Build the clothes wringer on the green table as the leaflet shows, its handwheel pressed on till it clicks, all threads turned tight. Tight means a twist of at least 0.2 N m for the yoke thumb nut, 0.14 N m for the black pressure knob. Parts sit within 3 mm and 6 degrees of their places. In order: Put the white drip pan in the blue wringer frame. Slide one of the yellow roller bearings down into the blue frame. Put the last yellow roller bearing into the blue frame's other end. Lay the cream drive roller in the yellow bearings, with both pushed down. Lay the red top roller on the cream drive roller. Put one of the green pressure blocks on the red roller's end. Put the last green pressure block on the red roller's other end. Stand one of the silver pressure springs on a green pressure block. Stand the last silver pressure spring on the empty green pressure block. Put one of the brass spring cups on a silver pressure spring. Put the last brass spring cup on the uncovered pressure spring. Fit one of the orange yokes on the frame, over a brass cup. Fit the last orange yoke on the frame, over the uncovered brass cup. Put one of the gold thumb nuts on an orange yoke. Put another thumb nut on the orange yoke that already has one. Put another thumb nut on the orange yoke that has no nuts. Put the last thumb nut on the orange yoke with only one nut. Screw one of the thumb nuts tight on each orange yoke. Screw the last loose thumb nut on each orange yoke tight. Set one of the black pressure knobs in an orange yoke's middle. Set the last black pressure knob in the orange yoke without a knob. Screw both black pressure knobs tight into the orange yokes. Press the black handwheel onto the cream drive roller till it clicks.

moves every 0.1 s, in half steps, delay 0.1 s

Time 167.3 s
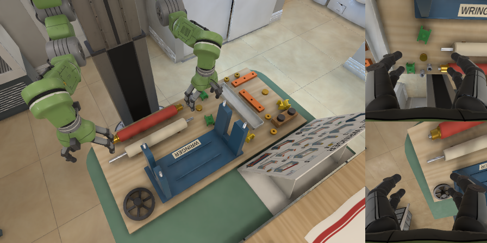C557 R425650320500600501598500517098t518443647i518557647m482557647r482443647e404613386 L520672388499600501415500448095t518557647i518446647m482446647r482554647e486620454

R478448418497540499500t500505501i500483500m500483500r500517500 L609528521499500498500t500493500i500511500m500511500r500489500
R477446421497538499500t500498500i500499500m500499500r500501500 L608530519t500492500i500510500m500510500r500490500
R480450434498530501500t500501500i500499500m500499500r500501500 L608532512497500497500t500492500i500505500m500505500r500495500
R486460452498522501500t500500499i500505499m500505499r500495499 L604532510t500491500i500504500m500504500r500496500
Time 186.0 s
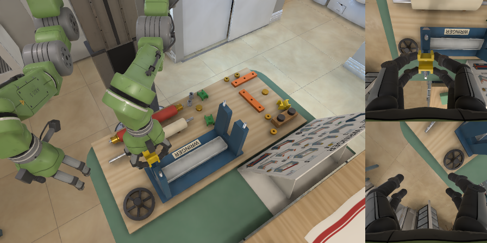C557 R419636297500600500598500483090t518447647i518553646m482553646r482447646e405601368 L473640313500600500586500551025t519520646i518478646m482479646r482520645e477597389

L504516505
L504520505501500502500
L502522504
L500526504
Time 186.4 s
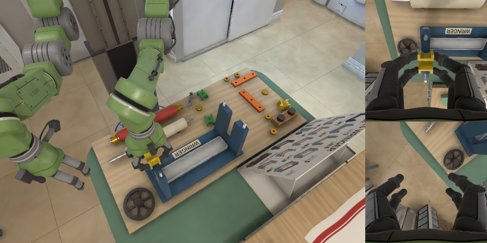C557 R419636297500600500598500483090t518447647i518553646m482553646r482447646e405601368 L474645313499600500586500551025t519520646i518478646m482479646r482520645e478599389

L500528504
L501534506
L502542506
R502500499500502500500 L502538506i500538480m500538479r500464482
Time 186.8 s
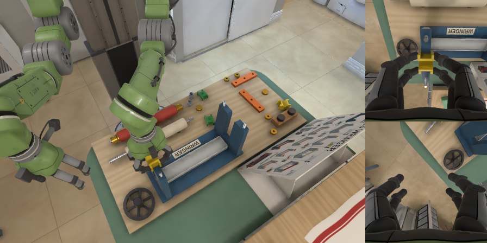C557 R419636298500600500598500483090t518447647i518553646m482553646r482447646e405601368 L474649313499600499586501551025t519520646i518478646m482479646r482520645e478601389

L501532506
L501522506
hold
hold
